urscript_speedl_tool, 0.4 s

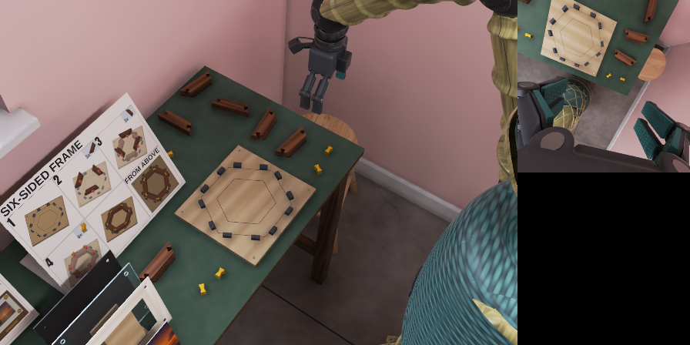R 146 980 946, 0 100 0, 49 0 87, 112. Base. Camera 1314, 0 81 59, 100 0 0

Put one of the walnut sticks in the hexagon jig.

speedl(in_tool([-0.001, 0.002, 0.000, 0.00, 0.00, 0.00]), a=5)
rq_move(0)
set_base([0.038, 0.003, 0.377])
